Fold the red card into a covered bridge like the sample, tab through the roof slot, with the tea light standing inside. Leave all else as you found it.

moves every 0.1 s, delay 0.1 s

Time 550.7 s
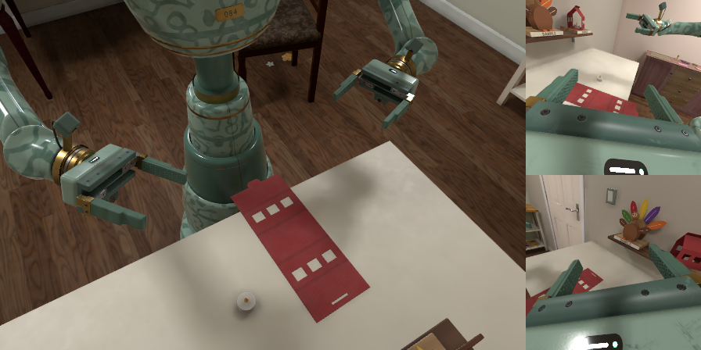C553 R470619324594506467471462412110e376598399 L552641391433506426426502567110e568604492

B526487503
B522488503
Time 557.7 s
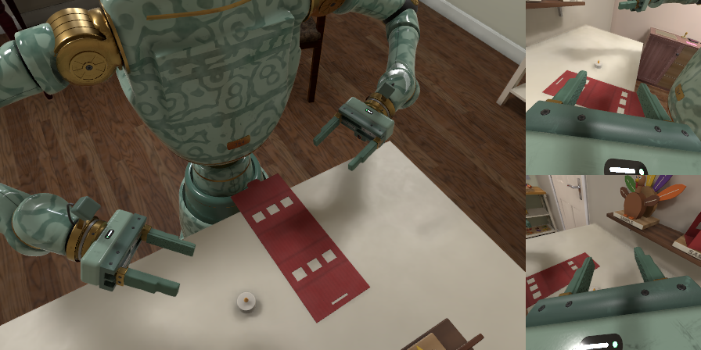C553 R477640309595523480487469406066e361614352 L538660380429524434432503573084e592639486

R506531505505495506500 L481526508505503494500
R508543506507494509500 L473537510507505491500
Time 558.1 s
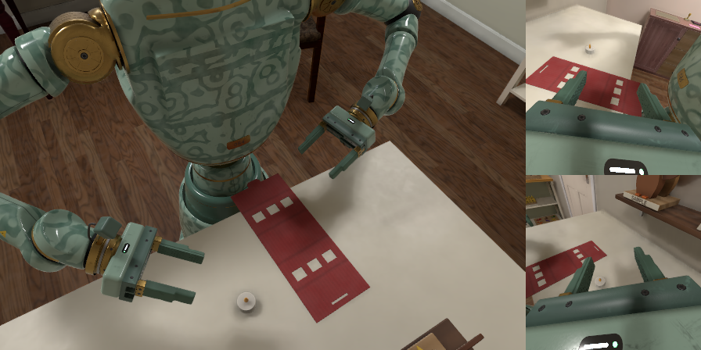C553 R479653311594531488496475403066e364620349 L530670382429534439436503577084e594641483

R510552508509492511500 L468543514509506490500
R510551508508493511500 L469542513509506490500
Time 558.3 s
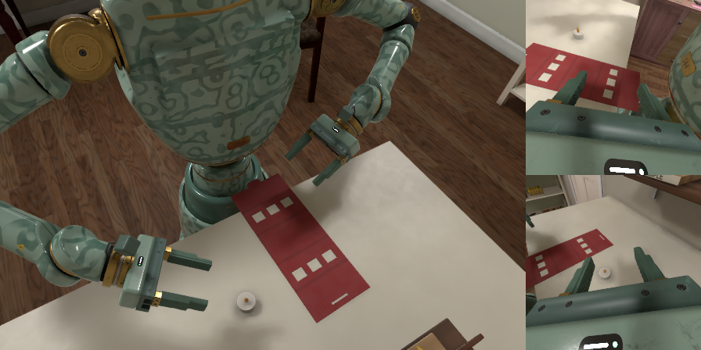C553 R482664312592539495503481402066e368626346 L523680385428543445440502580084e592645480

R509550508508493511500 L475535511507505492500
R509549507508493510500 L482525507505504494500
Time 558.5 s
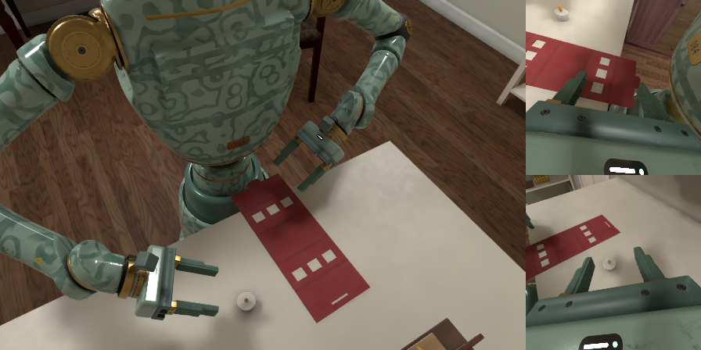C553 R484675314589546503510487401066e373632344 L515689387429551451444501583084e588652478

R507539505506494508500 L490514504503502496500
R505528504504496506500
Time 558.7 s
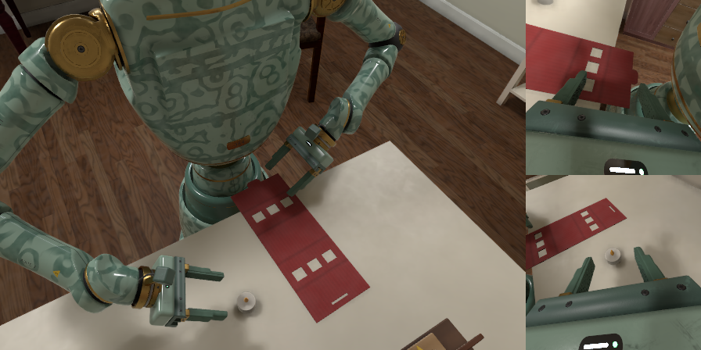C553 R487688316584553512517496402066e380639341 L511696389430557456447500585084e585657476

R502514503502498504500
R501505502
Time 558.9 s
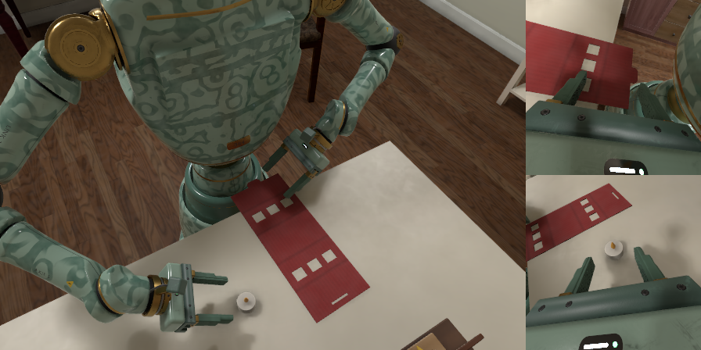C553 R487693316581556516520499402066e382640340 L510696389431558456447500585084e584657476

R500500500
hold
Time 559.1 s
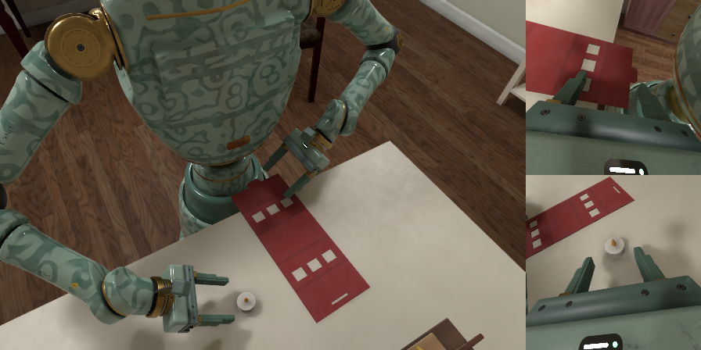C553 R487694317581557516520499402066e382640340 L510696389431558456447500585084e584657476

hold
hold
R504501500 L500504500500500501500
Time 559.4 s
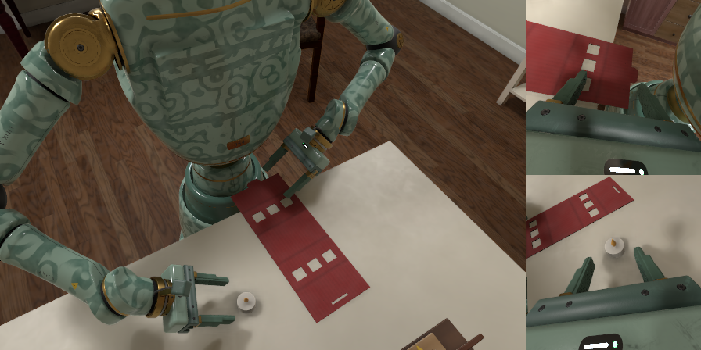C553 R487694317581557516520499402066e382640340 L510696389431558456447500585084e584657476

R509503500 L500509500
R514506501501500500500 L499511500500501501500
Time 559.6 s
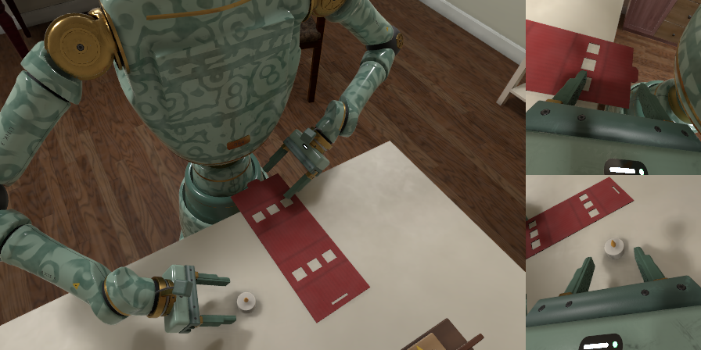C553 R489694316581557516520499402066e384641340 L510698389430557456447500585084e584657476

R517507502 L499511499
R516508503 L500508500
